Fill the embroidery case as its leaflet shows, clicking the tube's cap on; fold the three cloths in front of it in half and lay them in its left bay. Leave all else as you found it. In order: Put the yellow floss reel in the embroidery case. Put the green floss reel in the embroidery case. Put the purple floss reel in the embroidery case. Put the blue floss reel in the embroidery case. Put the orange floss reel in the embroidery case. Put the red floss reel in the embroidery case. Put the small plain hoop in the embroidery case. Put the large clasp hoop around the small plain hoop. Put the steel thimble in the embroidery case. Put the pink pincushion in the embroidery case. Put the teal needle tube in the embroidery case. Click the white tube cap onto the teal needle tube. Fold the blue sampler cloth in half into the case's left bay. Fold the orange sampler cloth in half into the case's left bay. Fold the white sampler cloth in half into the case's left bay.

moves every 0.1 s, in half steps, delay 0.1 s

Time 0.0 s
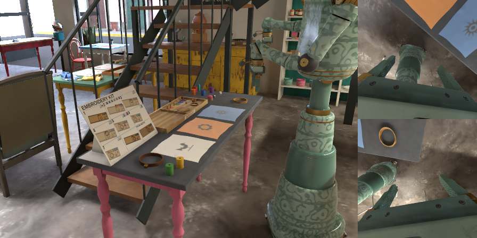C520 R659590832500600499506501600110e713534785 L604609672500600501506500600110e651565617

hold
R491498491 L499498488
R476494480500498500496 L496494472
R455488464500496500500 L494492447
R438486451500496500497 L490488427
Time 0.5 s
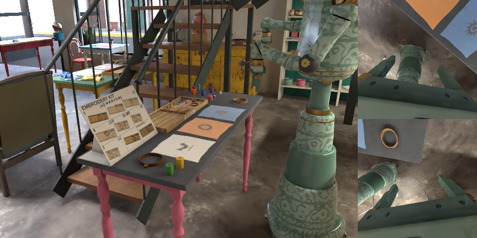C520 R655589830500600499506501600106e713534786 L604608668500600501506499600110e652565616

R428484442500496500500 L487486415
R425484440500494500497 L487486413
R424484442500494500500e461488517 L489486413e508506444
R424484442500494502497 L489486413
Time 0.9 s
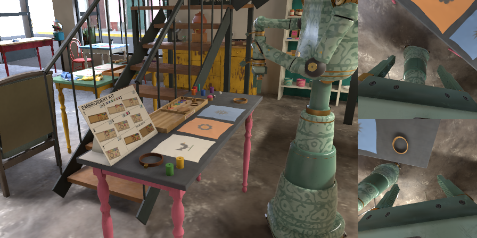C520 R640586818500600500502500600100e708531789 L601605651500600501506499600110e655568606

R424484442500494502500 L487486413
R425484440500496500497 L489486413
R427484438500496500500e445482516 L491486415
R431484434500496502497e443492508 L493486417e503492440
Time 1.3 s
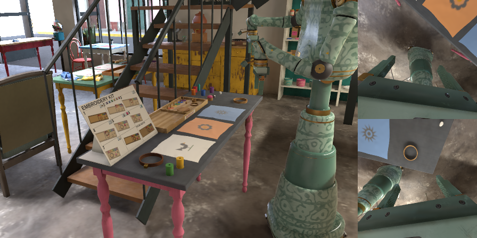C520 R625583805501600500498500600094e697527793 L599602633500600501506499600110e657568594

R435484431500494502500e444502500 L494486421e494482421
R438484427500494502500e442510493 L498486424e493474413
R442486423e441518487 L502486426
R446486421498496502495e441520483 L504486430
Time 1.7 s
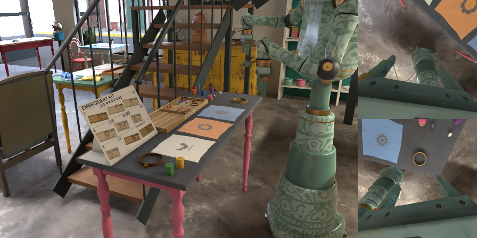C520 R611580790500600501494499600091e685527793 L598599616499600501506499600110e656565579

R450488420498494500500e441522481 L507486434
R455488416500492500497e442522477 L511488437
R459488414500494502500e444520475 L513488439
R463488411500494502500e446518474 L515488443
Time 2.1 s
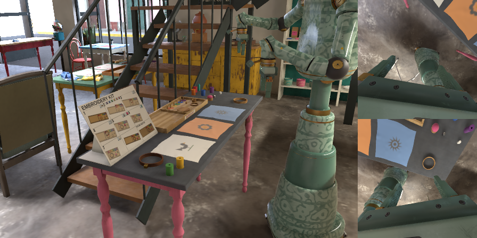C520 R601577773500600501490499599083e673531789 L600597603499600501506499600110e660562568

R467490409498494500500e444516471 L516488447
R469490409498494500495e444512469 L518488451
R473490410498494500500e445512465 L520488453
R475490408500492500500 L520490455
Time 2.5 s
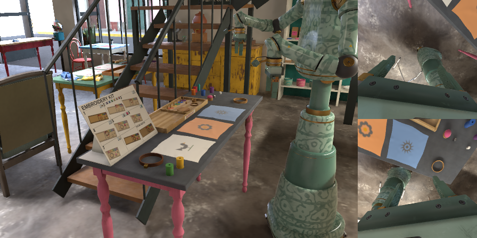C520 R594575754500600500486500599078e661534783 L603594592499600501506499600110e665559560

R479490406500494500500 L521490458
R482490404498494500496 L525490462
R483492406498494500500e449508456 L525490464
R484492404498494500500e450508450 L525490464
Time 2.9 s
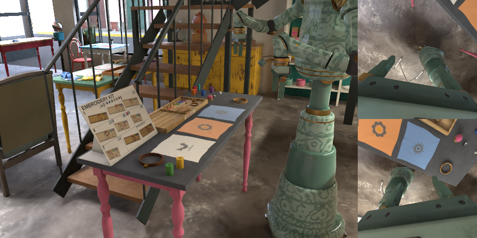C520 R590573734500600501481499598074e649535776 L608592583499600501506499600110e671555553

R484490404498494500500e448504448 L525490464
R484490404500494502495e450500446 L525490464
R486492405500494502500e450498442 L525490464
R483490406498494500500e453496438 L525488464
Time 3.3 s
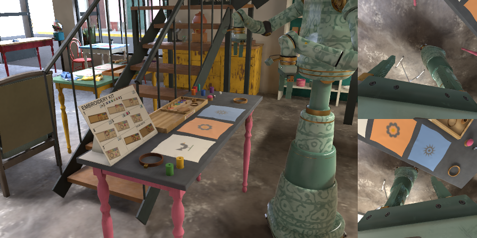C520 R587571714500600501477499597069e638536765 L613590576499600501506499600110e678552549

R483490406498494500500 L527490464
R485490407498494500497e453480438 L525490464e533490491
R488492419 L522492470e529492494
R490494443500496502500 L516494477e518494495
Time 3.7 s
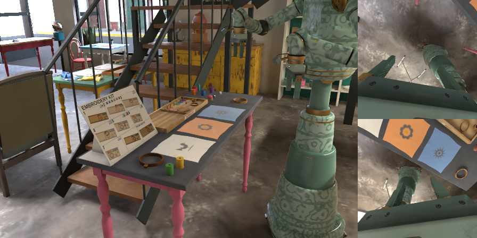C520 R583569694500600500473500596066e628534751 L618588568499600501506499600110e685549546

R495496467 L509496489e510496497
hold
hold
hold
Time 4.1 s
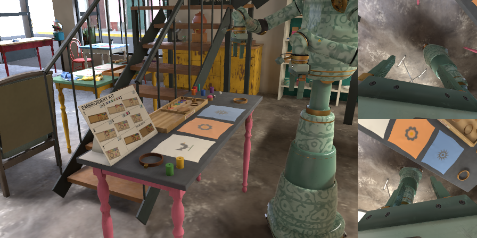C520 R582568688500600500471499596066e625532745 L620587566499600501506499600110e688548545

hold
hold
B502500502
B505500505
L500500500 B507500508
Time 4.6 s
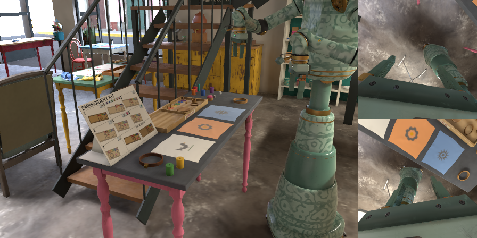C520 R582568688499600500471500596066e624533745 L620587566499600501505500600110e688548545

B509500510
B511501513
B514501515
B516501517
